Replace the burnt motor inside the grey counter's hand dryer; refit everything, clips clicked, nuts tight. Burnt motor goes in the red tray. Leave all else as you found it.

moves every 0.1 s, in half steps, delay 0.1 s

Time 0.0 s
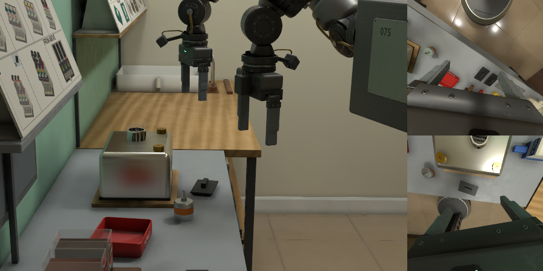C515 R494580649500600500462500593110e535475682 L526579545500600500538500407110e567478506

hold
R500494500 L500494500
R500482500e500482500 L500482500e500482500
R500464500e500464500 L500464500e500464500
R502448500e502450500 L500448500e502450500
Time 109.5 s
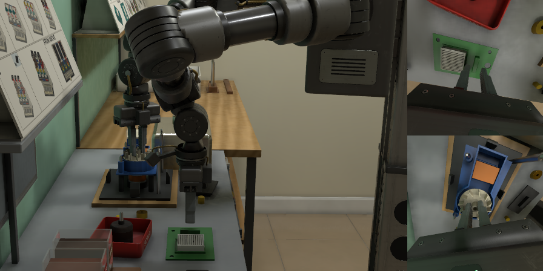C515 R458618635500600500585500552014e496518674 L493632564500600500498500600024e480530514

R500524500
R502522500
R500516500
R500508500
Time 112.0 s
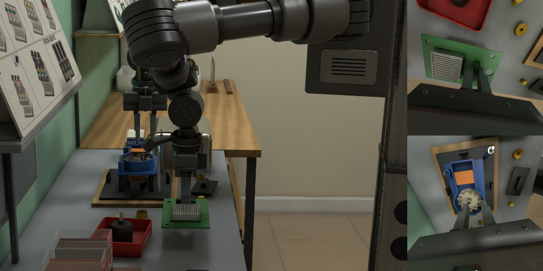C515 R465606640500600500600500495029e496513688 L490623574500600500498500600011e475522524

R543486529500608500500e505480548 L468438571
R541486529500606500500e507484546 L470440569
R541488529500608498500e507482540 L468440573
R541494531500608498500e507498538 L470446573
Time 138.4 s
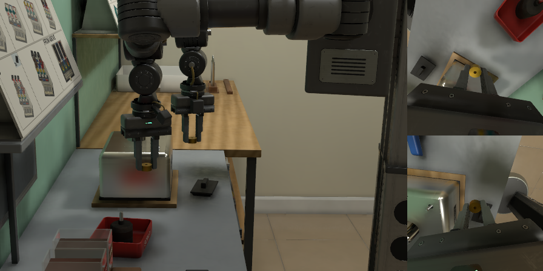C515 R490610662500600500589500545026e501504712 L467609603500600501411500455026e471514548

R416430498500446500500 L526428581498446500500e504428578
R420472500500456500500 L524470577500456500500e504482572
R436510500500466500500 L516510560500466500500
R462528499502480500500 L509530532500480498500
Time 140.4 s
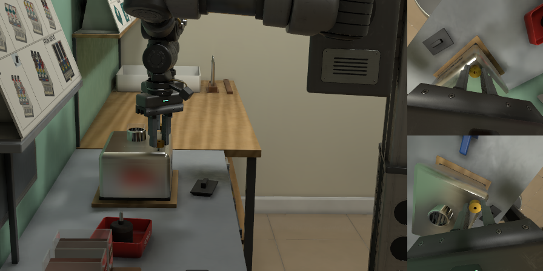C515 R472606661499600500590501544026e499506707 L473607620499600501410499456026e471510566

R500522504500634500500 L500502498498634498500e506474516
R502520502500636500500 L500502498500636500500
R500508500498636500500 L500502500500636500500
R500502498500636500500e500514504 L500502500500636500500e507470522
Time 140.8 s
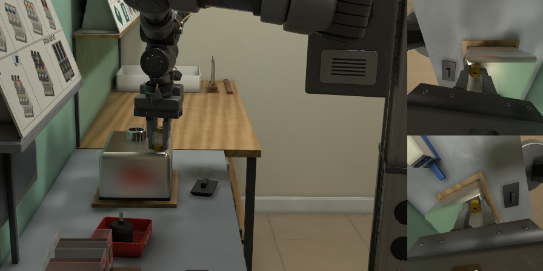C515 R472608662500600500590500457026e500514710 L472608620500600501410500543025e472505568

R500502500500634500500e500506500 L500500500500634500500
R500502500498634500500e502498498 L500500500500634500500
R500502500498634500500e500500500 L500500500500634500500
R500502500500636500500e500496500 L500500500500636500500e502494506
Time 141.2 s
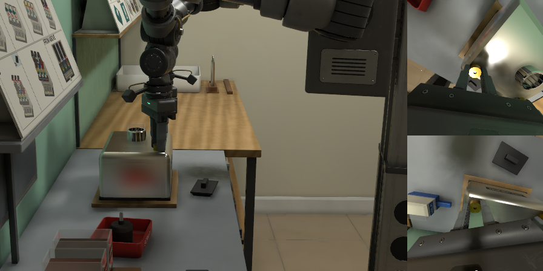C515 R472608662500600500523500403025e500514710 L472608620500600500477500597025e474499572

R500502500500636500500e500502498 L500500500500636500500
R500502500500634500500e502506504 L500500500500634500500e500508496
R502502500500632500500e500502506 L500500500500632500500
R502502500500634500500e500502502 L502500500500634500500e498506498
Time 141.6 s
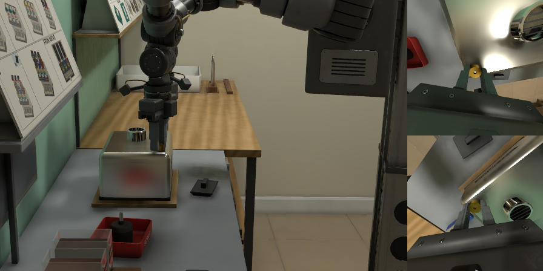C515 R472608662500600500438500422025e500514710 L472608620500600500563500578025e474498572

R502502500500634500500e500498500 L502500500500634500500
R502502500500634500500e500502502 L502500500500634500500e498508496
R502502500500634500500e500498502 L502500500500634500500
R502502500500632500500e500502502 L502500500500632500500e498506496
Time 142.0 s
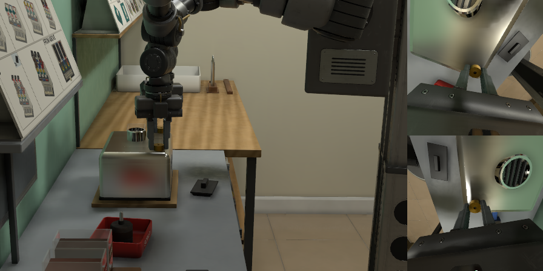C515 R472608662500600500400500500025e500514710 L473608620500600500600500500025e474498573

R502502500500634500500e500498502 L502500500500634500500
R502502500500634500500 L502500500500634498500e498504496
R504502500500634500500e500498502 L502500500500636498500
R504502500500624500500 L502500498500624498500
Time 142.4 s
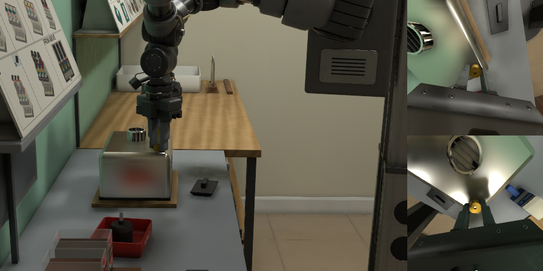C515 R472608662500600500438500578025e500514710 L473608620500600500562500422025e474498573

R502502498500584500500 L502500500500584500500
hold
hold
hold
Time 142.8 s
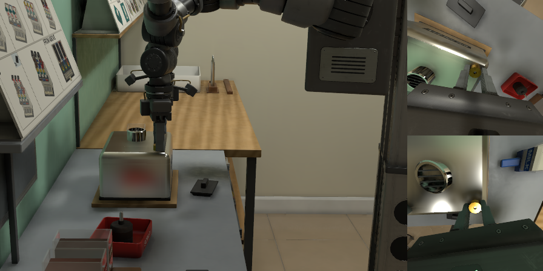C515 R472608662500600500482500598025e500515710 L473608620500600500518500402025e475496574

R500500500500500500500 L502500500
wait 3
R500500500500500500510 L502500500500500500510
R502500500
hold
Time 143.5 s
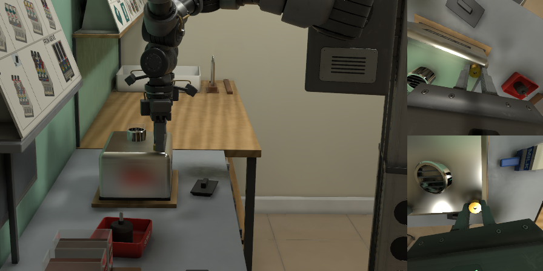C515 R472608662500600500482500598035e500515710 L473608620500600500518500402034e475496575

R502502500
R502502500500496500500 L500500500500496500500
R502500500500458500500 L500500500500458500500
R500498500500410500500 L498500500500412500500
